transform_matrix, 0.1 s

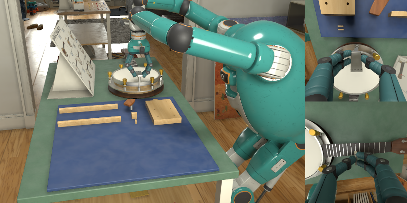R 528 -363 131, 15 -6 -99, 6 -100 7, 0, tips 0 -9 145, 12 8 146, -12 8 146. L 522 -38 108, 0 0 -100, 100 6 0, 20, tips 0 19 145, 12 -18 146, -12 -18 146. Base. Camera 601 1279 568, -9 -91 -41, -99 10 0
right matrix: 0.987 0.060 0.149 0.528 0.069 -0.996 -0.060 -0.363 0.144 0.070 -0.987 0.131; gripper: 0.000; thumb: 0.000 -0.009 0.145; index: 0.012 0.008 0.146; middle: -0.012 0.008 0.146
left matrix: -0.063 0.998 -0.001 0.522 0.998 0.063 -0.002 -0.038 -0.002 -0.001 -1.000 0.108; gripper: 0.020; thumb: 0.000 0.019 0.145; index: 0.012 -0.018 0.146; middle: -0.012 -0.018 0.146
base: 0.000 0.000 0.000

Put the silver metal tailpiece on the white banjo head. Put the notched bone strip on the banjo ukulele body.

right matrix: 0.994 0.056 0.093 0.537 0.064 -0.994 -0.091 -0.413 0.087 0.097 -0.991 0.129; thumb: 0.000 0.005 0.138; index: 0.012 -0.001 0.142; middle: -0.012 -0.002 0.142
left matrix: -0.063 0.998 -0.001 0.522 0.998 0.063 -0.003 -0.038 -0.003 -0.001 -1.000 0.108; gripper: 0.006; thumb: 0.000 0.006 0.140; index: 0.012 -0.007 0.143; middle: -0.012 -0.007 0.142
